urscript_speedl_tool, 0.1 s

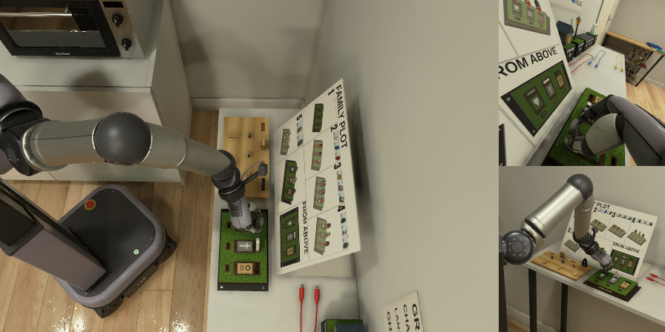R 25 1007 333, 49 87 7, -6 12 -99, 12, tips 13 21 104, 12 55 105, 5 37 53, -9 36 47. Base. Camera 1065, 0 90 44, 100 0 0

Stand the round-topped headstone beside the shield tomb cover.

speedl(in_tool([-0.018, 0.006, 0.033, 0.02, 0.06, -0.10]), a=5)
rq_move(255)
set_thumb([0.000, 0.000, 0.000])
set_index([0.000, 0.000, 0.000])
set_middle([0.000, 0.000, 0.000])
set_ring([0.000, 0.000, 0.000])
set_base([0.000, 0.000, 0.00])
